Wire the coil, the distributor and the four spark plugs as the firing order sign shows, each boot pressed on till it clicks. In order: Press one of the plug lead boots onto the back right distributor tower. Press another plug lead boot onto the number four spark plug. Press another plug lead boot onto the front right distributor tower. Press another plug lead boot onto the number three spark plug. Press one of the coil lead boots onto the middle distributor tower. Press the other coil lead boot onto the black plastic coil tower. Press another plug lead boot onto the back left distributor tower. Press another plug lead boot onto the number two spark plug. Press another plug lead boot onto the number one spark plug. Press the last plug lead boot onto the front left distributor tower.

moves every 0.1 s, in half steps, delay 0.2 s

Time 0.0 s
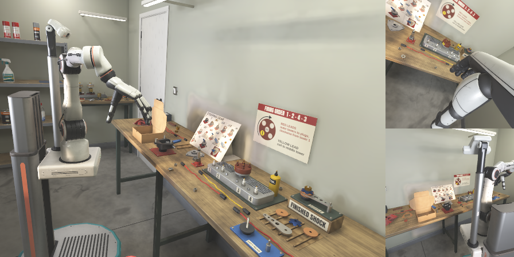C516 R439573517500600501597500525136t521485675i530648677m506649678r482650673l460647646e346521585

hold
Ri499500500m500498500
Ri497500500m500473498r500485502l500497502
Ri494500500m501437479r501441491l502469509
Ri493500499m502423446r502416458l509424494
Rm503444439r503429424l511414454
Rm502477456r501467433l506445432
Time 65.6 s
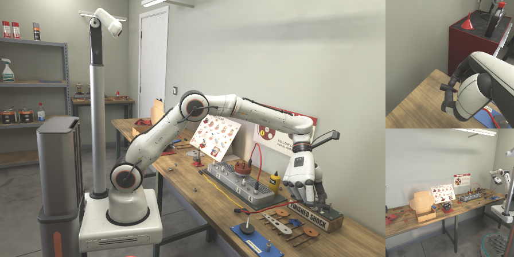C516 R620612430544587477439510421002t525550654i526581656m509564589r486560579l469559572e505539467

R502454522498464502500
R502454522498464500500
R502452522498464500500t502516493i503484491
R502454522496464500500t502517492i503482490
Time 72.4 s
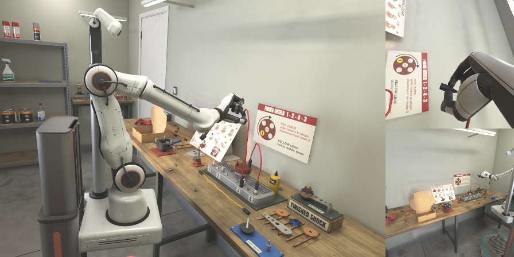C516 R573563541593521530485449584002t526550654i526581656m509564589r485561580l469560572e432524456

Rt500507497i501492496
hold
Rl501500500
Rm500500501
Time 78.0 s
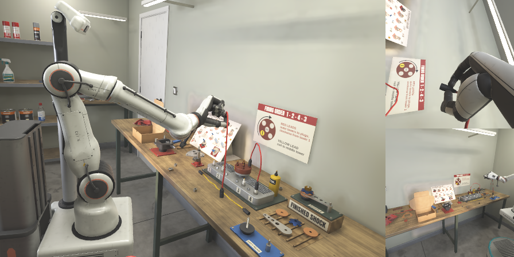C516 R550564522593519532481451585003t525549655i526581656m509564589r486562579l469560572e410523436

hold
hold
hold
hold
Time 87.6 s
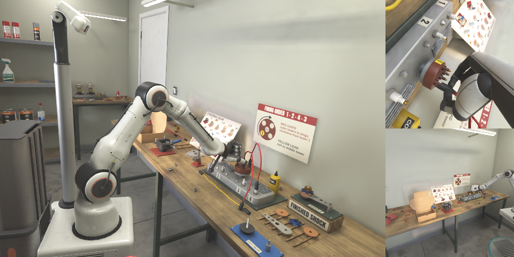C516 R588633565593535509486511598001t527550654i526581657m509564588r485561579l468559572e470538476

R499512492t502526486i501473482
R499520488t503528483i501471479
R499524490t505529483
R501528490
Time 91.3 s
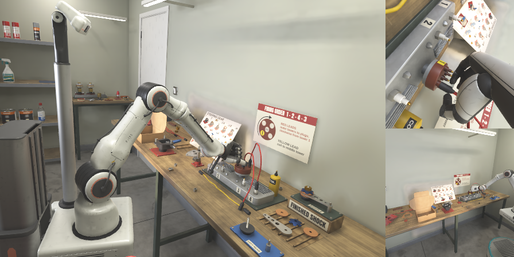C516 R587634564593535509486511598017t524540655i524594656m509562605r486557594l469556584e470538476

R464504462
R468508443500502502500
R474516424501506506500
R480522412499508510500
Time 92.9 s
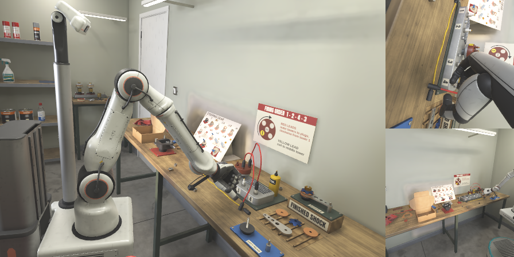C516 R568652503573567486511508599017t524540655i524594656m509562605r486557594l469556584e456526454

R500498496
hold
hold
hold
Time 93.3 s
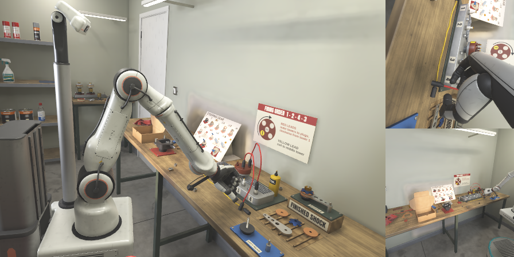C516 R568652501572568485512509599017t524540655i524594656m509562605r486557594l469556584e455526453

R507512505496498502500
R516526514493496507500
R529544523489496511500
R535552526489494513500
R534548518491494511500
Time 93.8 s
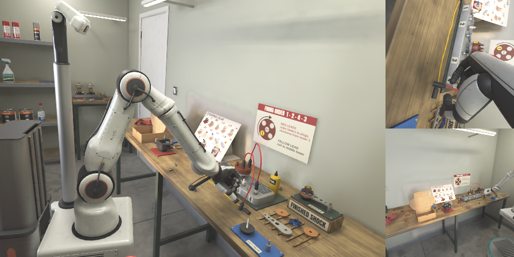C516 R570656504570569483510514599017t524540655i524594656m509562605r486557594l469556584e462529457

R529534507495496507500
R520518500
R512508497
R504502496
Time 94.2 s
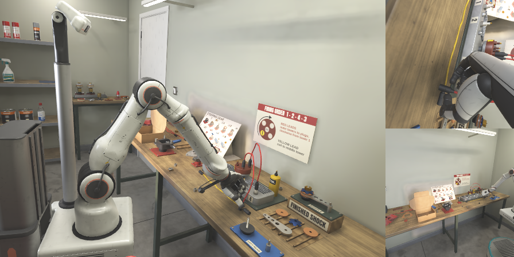C516 R577666507565573481506520598017t524540655i524594656m509562605r486557594l469556584e472534461

hold
hold
hold
Rt500505500i500496501
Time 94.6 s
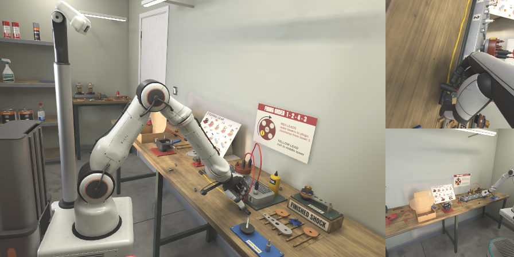C516 R578667506565573481506520598017t524540655i524594656m509562605r486557594l469556584e472535461

hold
Ri500495500
Rt500502500i501494500
hold
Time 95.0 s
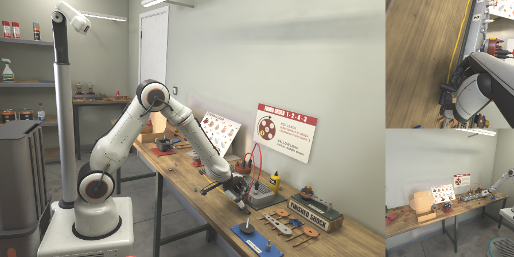C516 R578667507565573481506520598011t525544655i525591657m509562605r486557594l469556584e472535461

Rt500502500i501495500
Rt500503500i501494500
Rt500503500
Rt500499500i500499500
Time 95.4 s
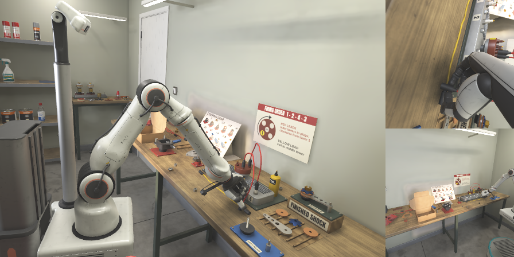C516 R578667507565573481506520598006t525546655i526585657m509562605r486557594l469556584e472535461

Rt501505497i501494496m500500499r500500498l501500499
Rt501513494i502488493m500499495r500500496l501501496
Rt502518491i503483490r500500496
Rt502517492i503485491m500500495r500500496l501501496
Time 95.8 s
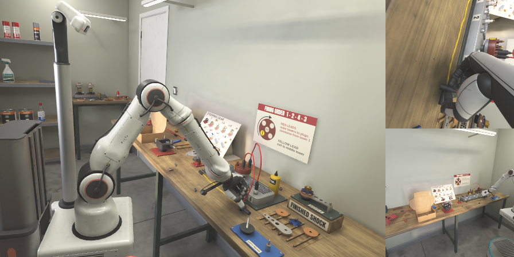C516 R578667507565573481506520598004t525547654i526581656m509562604r486557593l470556584e472535461

Rt502518493i503483492m500500495r500500496l501501497
Rr500501496l501501497
Rt503517493i502483491m500500496r500501496l500501497
Rm500500496r500501496l500501497
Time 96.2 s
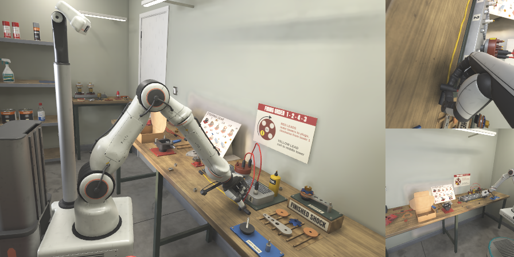C516 R578667507565573481506520598001t524549653i527581656m509562597r486557587l470558579e472535461

R498494500t503518492i501482490m500500496r500501496l500501497
R500484500i500482490m500501496r500501496l500501497
R500470504502500498500
R499456512504498496500m500502498r499502498l500500498
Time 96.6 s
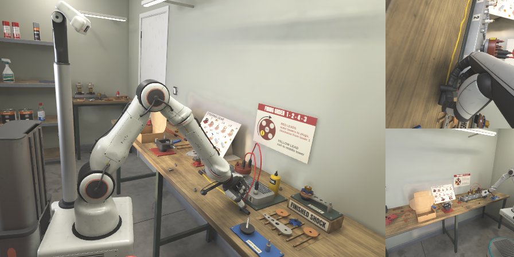C516 R578667507565573481506520598001t523549654i526581656m509562592r486559582l469559575e472534460

R497448530505494491500
R499444550506490485500
R499446564510488481500
R498446573512484479500
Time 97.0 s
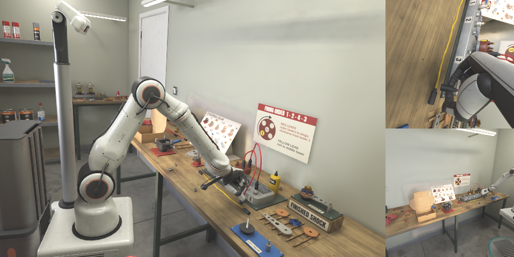C516 R579657512570570485504517599002t523549654i526581657m509564590r486560580l469559572e467531460

R498448575514484478500
R498448579516484478500
R502454574516484478500
R507462566514484480500
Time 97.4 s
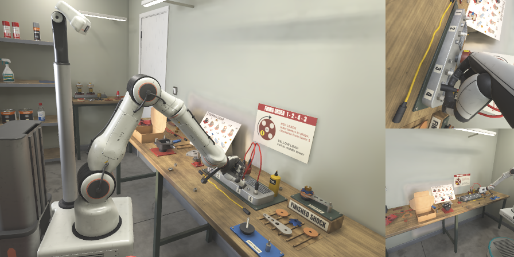C516 R580645529580559499495508600002t523549654i526581657m509564590r486560580l469559572e464531462

R513476549510488485500
R520492532507492491500
R520504516504496496500
R517506504
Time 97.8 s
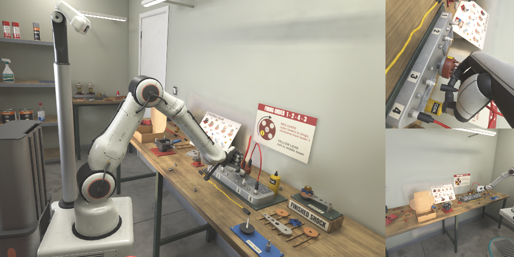C516 R583638543587548511486501599002t523549654i526581657m509564590r486560580l469559572e468533466

R508502499
R502500498
hold
hold
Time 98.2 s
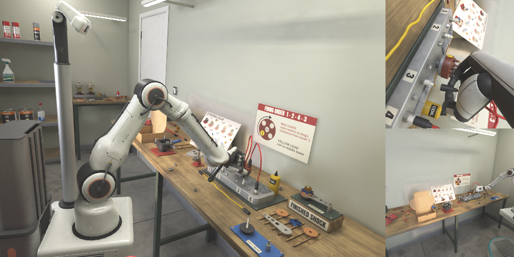C516 R586639545587547513485500599002t523549654i526581657m509564590r486560580l469559572e470535467

hold
R502506496506500503500t505527487i505474484
R503512494513500509500t505531483i506471480
R503514494t506531483i507470480r500501499
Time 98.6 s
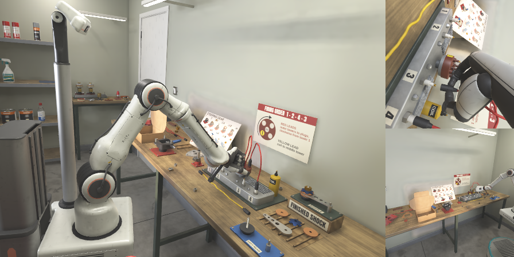C516 R586640545587548514485498599002t523549654i526581657m509564590r486560580l469559572e471535467

R500508498t506531483m500500499
R498510498i507470480
R498512498
R498512498
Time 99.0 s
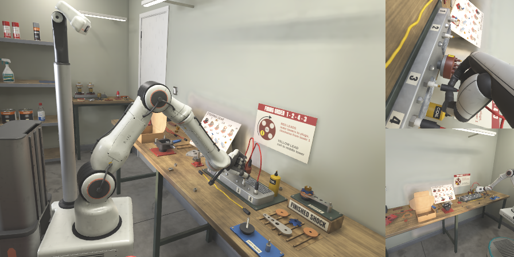C516 R587643545585550516485494599001t523549654i526580656m509564589r486561579l469559572e473537467

R498514496
R497516494
R499518492
R499524490
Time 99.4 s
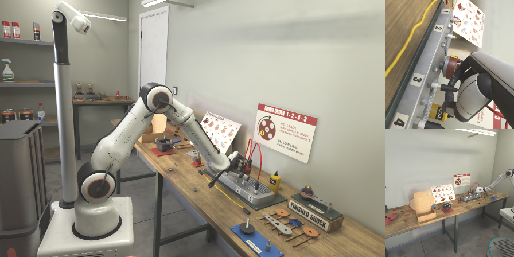C516 R587645545586549516485494599001t523550653i526581656m509564589r486561579l469559572e475538468

R501530490
R501532488
R498536486
R498534486
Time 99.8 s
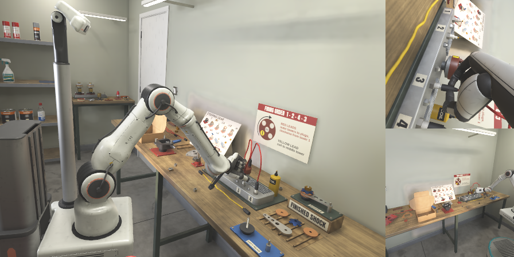C516 R587647545586549516485493599001t521550653i526581657m509564589r486561579l469559572e476539468

hold
hold
hold
hold
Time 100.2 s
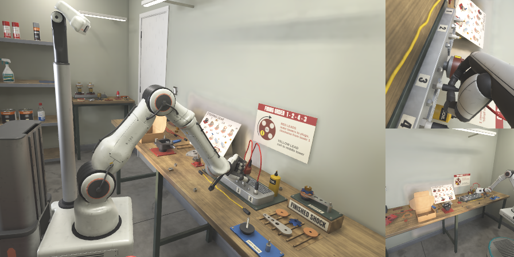C516 R587649545586549516485493599000t520551652i526582657m509564589r486561579l469559572e477540469

R499512490
R497502492
R498496496
R500492496
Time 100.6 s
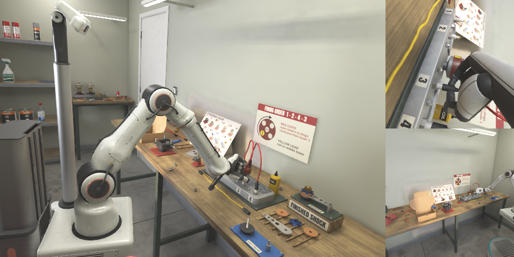C516 R587648545585550516485494599001t521551653i526582657m509564589r486561579l469559572e476539468

R500490496
hold
hold
Rt503516493i503483491
Rt499500500i500499500
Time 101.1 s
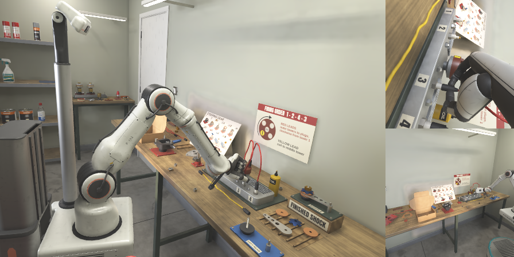C516 R587648545585550516485494599001t522551653i526581657m509564589r486561579l469559572e476539468

R500492496t500499500i500501500
Rt500499499
Rt500499499i500501499
Rt500498499i500501499
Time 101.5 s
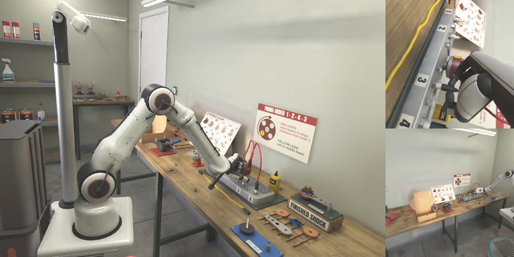C516 R587648545585549516485494599004t522548654i525584658m509564589r486561579l469559572e476539468

Rt501491501i499510499m500499506r500498505l501498504
Rt502489501i499512498m500499508
Rt502493501i499509499m500499508r500497510l501498508
Rt502499501i500502500m500500509r500499506l501498506
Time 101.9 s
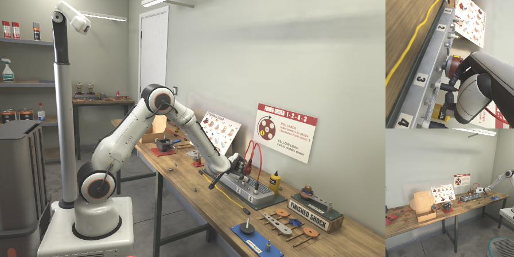C516 R587647545585550516485494599016t522541654i524592657m509563594r486559583l469557575e476539468

Ri500498501m500500508r500500505l500500505
Rm499499506r500500503l500500502
Rt500501500i500499500m499499503r500500503l500500503
hold
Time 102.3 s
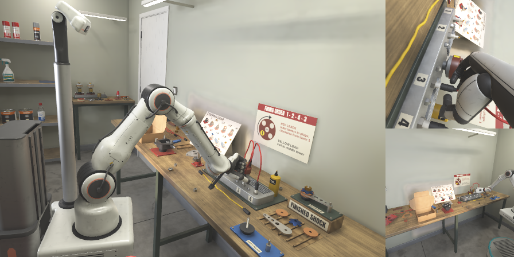C516 R587647545585550516485494599017t524539655i524594657m509562604r486558590l469556582e476539468

Rm500500501r500499502
R494496497t499494500i499506500l501500501
R487494495t498489506i498511506
R477492494502502500500t495486515i497515517
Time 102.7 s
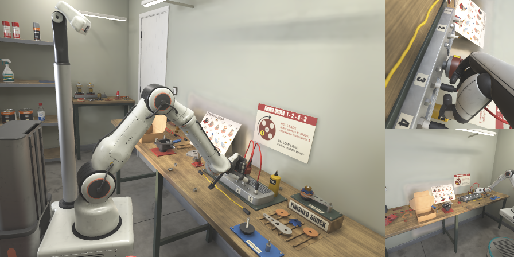C516 R587647545585550516485494599018t524539655i524595657m509561605r486557593l469556584e476539468

R463490494502504502500t498486520i498509517
R443488492504508504500
R429488492507514505500t501496506i500502504
R421492492509520505500t500497501
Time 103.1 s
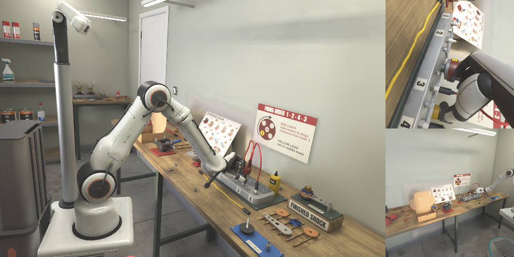C516 R579646544585550514489492599043t521521674i521609675m509562605r486557594l470556584e470535467

R417496495511524505500t500499500
R416498501509526507500t500500499i500501500
R421500511507526505500
R424498526507524505500t500501500
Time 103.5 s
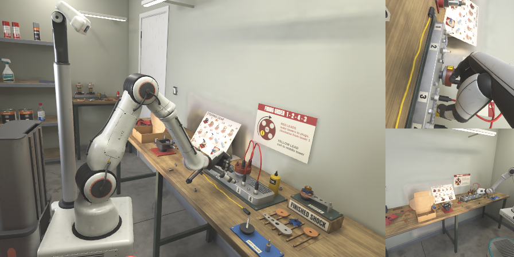C516 R561645543584554504506484599045t521520676i521612676m509562605r486557594l470556584e458530467

R430500540505522506500
R433498551505522506500
R430498558505524508500
R430498560505524510500
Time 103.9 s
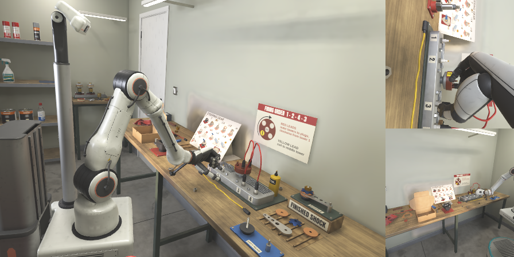C516 R546645550582557492523480595045t521521676i521612676m509562605r486557594l470556584e451529472

R432498558505524512500
R434498555506526515500
R437498553506526517500
R443498548506524519500
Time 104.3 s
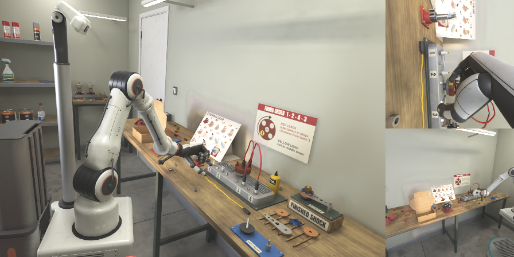C516 R531645563573565479543480588045t521521676i521612676m509562605r486557594l470556584e445531480

R449500546506524521500
R460498543507524523500
R474502541507522523500
R490504539509522523500
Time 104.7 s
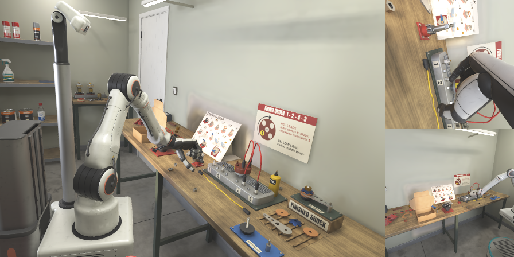C516 R519646573558576470561484578045t521521676i521612676m509562605r486557594l470556584e442534487

R504508540511524523500
R514510541511524523500
R518510540511522523500
R518510536510520521500
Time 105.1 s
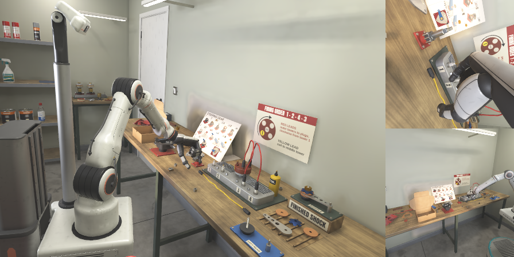C516 R518649583538586467576491564045t521521676i521612676m509562605r486557594l470556584e445539494

R516508533512518521500
R511506525510514517500
R508502515507508509500
R503500508504504504500
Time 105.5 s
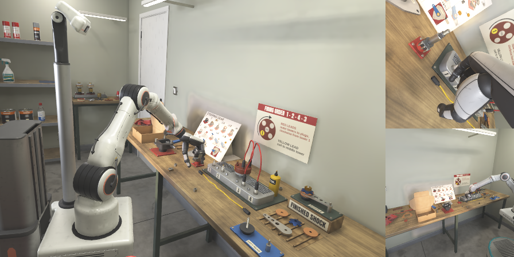C516 R521651590520593469585499553045t521521676i521612676m509562605r486557594l470556584e450545500

hold
hold
hold
R506518503500502500500
R513540509500504500500
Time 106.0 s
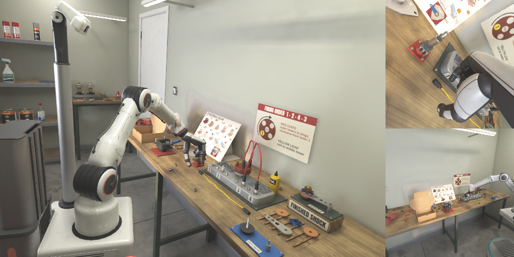C516 R521652592518594471586500551045t521521676i521612676m509562605r486557594l470556584e451546501

R515556510500504500500
R511556509500504500500
R506542503
R502526500
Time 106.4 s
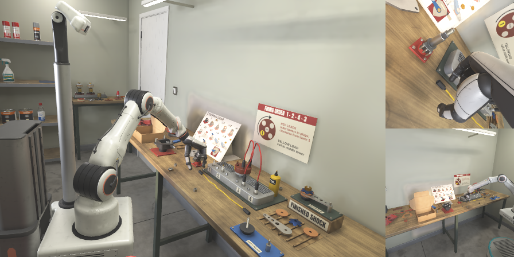C516 R524661594516594469587501549045t521521676i521612676m509562605r486557594l470556584e454553507

R498510498
hold
hold
hold
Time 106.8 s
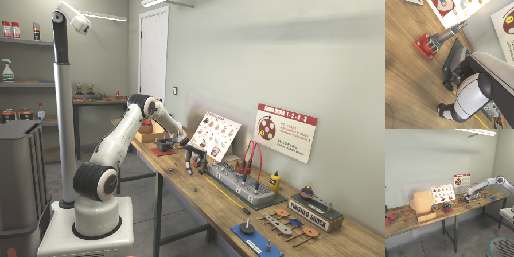C516 R524667594516594469588501548045t521521676i521612676m509562605r486557594l470556584e454555508

R500500498
R500502498
R500502498
Rt498500500
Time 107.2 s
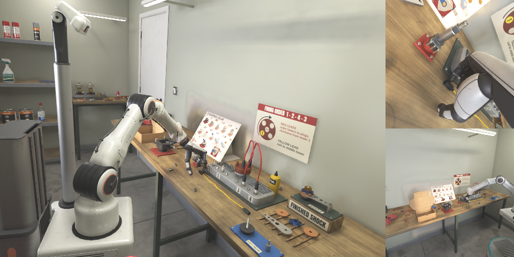C516 R524667594516594469588500548045t521521676i521612676m509562605r486557594l470556584e454555508

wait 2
Rt499500499
R498498496
R491496493t501500499
R483496490t502500500
R474494485
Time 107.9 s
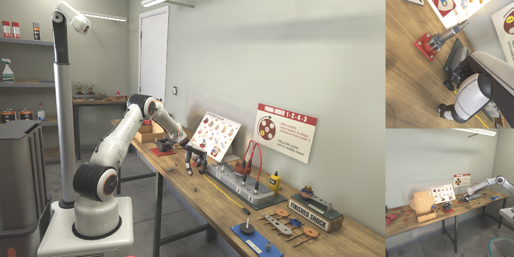C516 R524667594516594469588500548045t519521675i521612676m509562605r486557594l470556584e454554508

R468496479
R463498478t501500501
R466498480
R476498486
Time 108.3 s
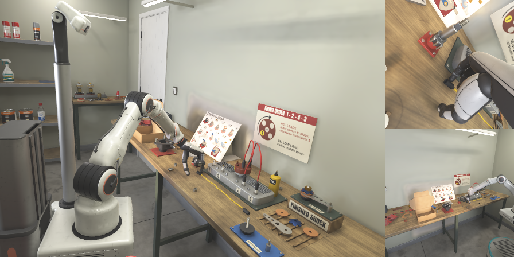C516 R519667591517594470588500548045t521521675i521612676m509562605r486557594l470556584e451550506

R491498493
hold
hold
hold
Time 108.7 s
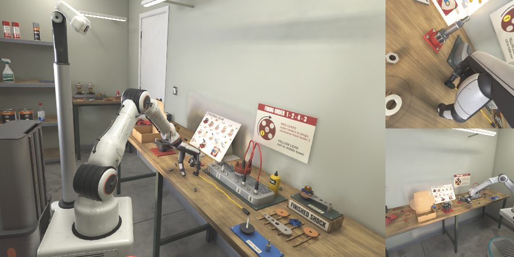C516 R515667589517594470588500548045t522521676i521612676m509562605r486557594l470556584e449549505

hold
hold
R500486498
R502474498502500500500
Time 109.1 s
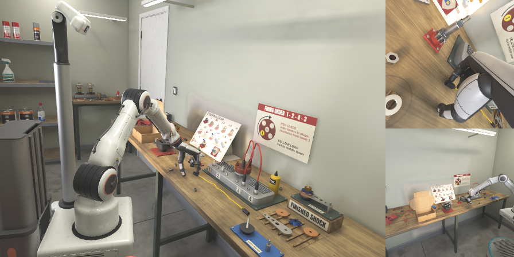C516 R515667589516594469588500548045t522521676i521612676m509562605r486557594l470556584e449549505

R502462496506498499500
R501456492510496499500
R501452488514494497500
R500456486520490496500
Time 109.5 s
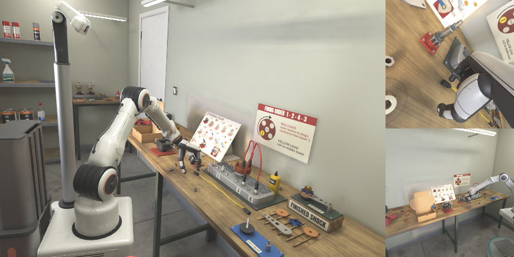C516 R515660589517595474587498549045t522521676i521612676m509562605r486557594l470556584e448545500

R498464484526488499500
R498472480528488501500
R497480476527486505500
R495486472525486509500
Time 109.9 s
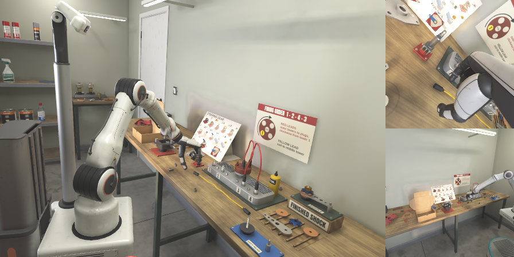C516 R515652587521598492582487555045t522521676i521612676m509562605r486557594l470556584e446535488

R495492468524488516500
R496496464522488520500
R496498462520490522500
R496500462519490526500
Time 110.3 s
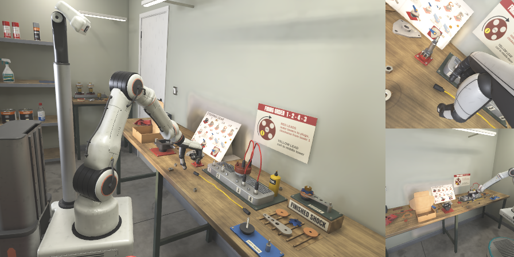C516 R514651582511599512578484561045t522521676i521612676m509562605r486557594l470556584e446529477

R496500462519490526500
R498500462517490526500
R496502462515492527500
R494504464515492529500
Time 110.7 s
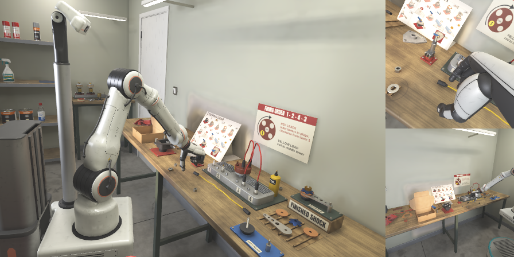C516 R511650575491596526576490565045t522521676i521612676m509562605r486557594l470556584e448527469

R495504468513494527500
R499502474508496521500
R498500482504496516500
R499498488503498512500
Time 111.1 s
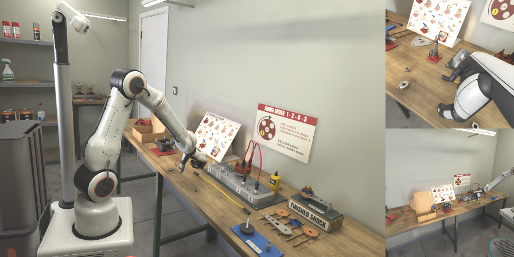C516 R509651569472590534574497568045t522521676i521612676m509562605r486557594l470556584e451527466

R499498492
hold
hold
hold
